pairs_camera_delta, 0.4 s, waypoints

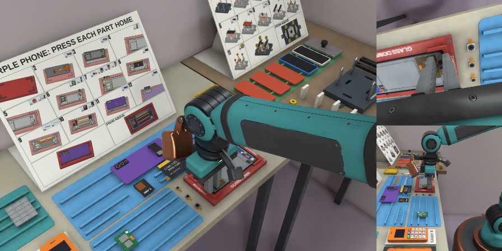R 54 136 857, 4 71 71, -73 50 -46, 12. Camera 702, 0 -73 -68

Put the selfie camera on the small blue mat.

position x=+0 y=+1 z=+0 rotation rx=+0.0 ry=-0.1 rz=-0.1 grip=-7
